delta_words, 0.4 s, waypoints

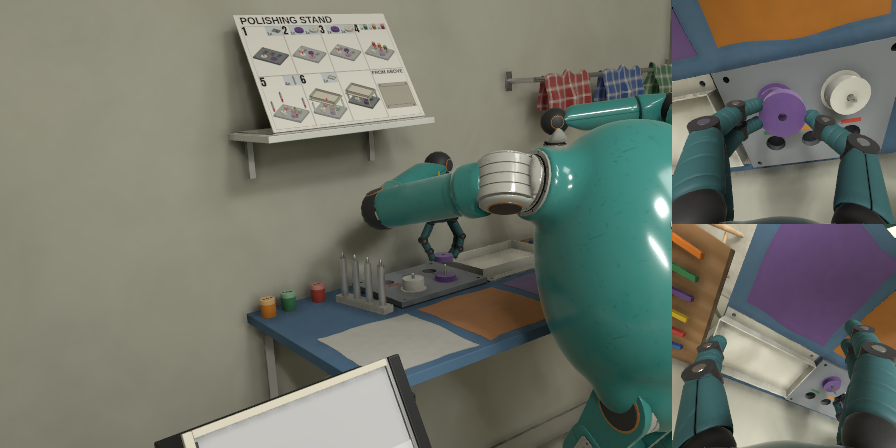R 561 377 1727, 0 100 -1, -39 -1 -92, 126, tips 0 -75 146, 12 74 147, -12 74 147. L 249 463 1678, 1 100 -1, -94 1 -33, 44, tips 0 31 145, 12 -30 146, -12 -31 146. Base. Camera 558, -2 21 98, 100 7 0

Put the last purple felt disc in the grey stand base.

R right 0 L right 6 down 1 away 18 cw 1 close 15t500491498i500506498m500507499 B500500500
